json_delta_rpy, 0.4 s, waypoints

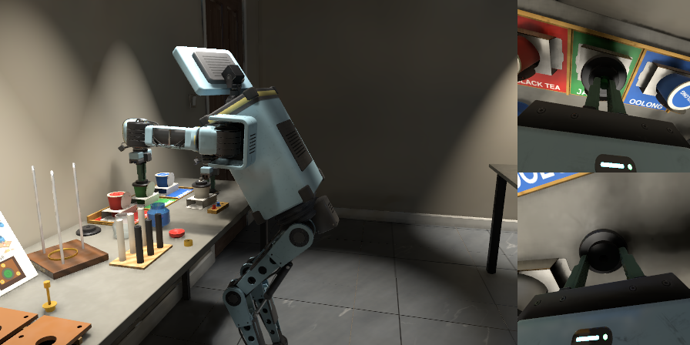R 342 -215 27, 0 0 -100, 0 -100 0, 54. L 576 7 127, 1 -1 -100, 1 -100 1, 14. Base. Camera -441 1565 533, 28 -94 -21, -96 -28 -1

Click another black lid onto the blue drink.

{"right": {"position": {"x": 57.6, "y": 7.6, "z": 77.2}, "rotation": {"roll": 0.1, "pitch": 0.1, "yaw": -0.1}, "grip": 0.46}, "left": {"position": {"x": 0.2, "y": -0.1, "z": 0.2}, "rotation": {"roll": 0.2, "pitch": 0.6, "yaw": 0.0}, "grip": 0.26}, "base": {"forward": 0.0, "left": -0.1, "turn_left": 0.0}}
